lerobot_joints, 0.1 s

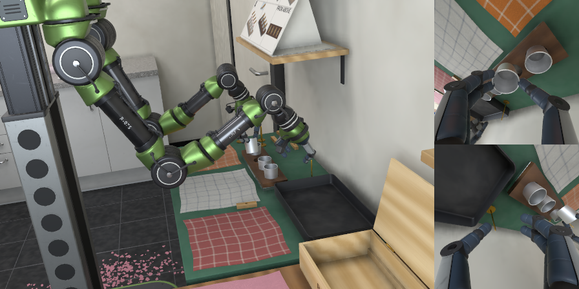R joints 1 23 101 -3 -88 -124, 655 -166 126, 16 49 -86, -70 67 25, 49, tips 0 -35 146, 12 31 147, -12 31 147. L joints -15 17 110 -14 -98 -126, 566 73 111, 0 -35 -94, 78 59 -21, 39, tips 0 28 145, 12 -28 147, -12 -28 147. Torso joints 568. Base. Camera 260 -1405 695, 12 92 -37, 98 -16 -10
{"right_j1.pos": 0.9, "right_j2.pos": 22.7, "right_j3.pos": 100.7, "right_j4.pos": -2.7, "right_j5.pos": -88.2, "right_j6.pos": -124.4, "right_grip.pos": 39, "right_thumb_x.pos": 0.0, "right_thumb_y.pos": -34.7, "right_thumb_z.pos": 145.9, "right_index_x.pos": 11.5, "right_index_y.pos": 31.4, "right_index_z.pos": 146.8, "right_middle_x.pos": -11.5, "right_middle_y.pos": 30.8, "right_middle_z.pos": 146.7, "left_j1.pos": -14.6, "left_j2.pos": 16.7, "left_j3.pos": 110.1, "left_j4.pos": -13.8, "left_j5.pos": -98.1, "left_j6.pos": -126.5, "left_grip.pos": 31, "left_thumb_x.pos": 0.0, "left_thumb_y.pos": 28.2, "left_thumb_z.pos": 144.9, "left_index_x.pos": 11.5, "left_index_y.pos": -27.7, "left_index_z.pos": 146.7, "left_middle_x.pos": -11.5, "left_middle_y.pos": -27.8, "left_middle_z.pos": 146.6, "t1.pos": 568.4, "forward.pos": 0.0, "left.pos": 0.0, "turn_left.pos": 0.0}

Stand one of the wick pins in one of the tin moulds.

{"right_j1.pos": 4.3, "right_j2.pos": 21.5, "right_j3.pos": 100.7, "right_j4.pos": 4.1, "right_j5.pos": -88.4, "right_j6.pos": -117.5, "right_grip.pos": 24, "right_thumb_x.pos": 0.0, "right_thumb_y.pos": -24.7, "right_thumb_z.pos": 145.9, "right_index_x.pos": 11.5, "right_index_y.pos": 22.7, "right_index_z.pos": 146.7, "right_middle_x.pos": -11.5, "right_middle_y.pos": 22.6, "right_middle_z.pos": 146.7, "left_j1.pos": -9.4, "left_j2.pos": 13.9, "left_j3.pos": 113.8, "left_j4.pos": -6.8, "left_j5.pos": -100.3, "left_j6.pos": -118.2, "left_grip.pos": 19, "left_thumb_x.pos": 0.0, "left_thumb_y.pos": 20.6, "left_thumb_z.pos": 143.0, "left_index_x.pos": 11.5, "left_index_y.pos": -21.7, "left_index_z.pos": 145.2, "left_middle_x.pos": -11.5, "left_middle_y.pos": -20.8, "left_middle_z.pos": 145.4, "t1.pos": 568.5, "forward.pos": -0.1, "left.pos": -0.1, "turn_left.pos": 0.0}
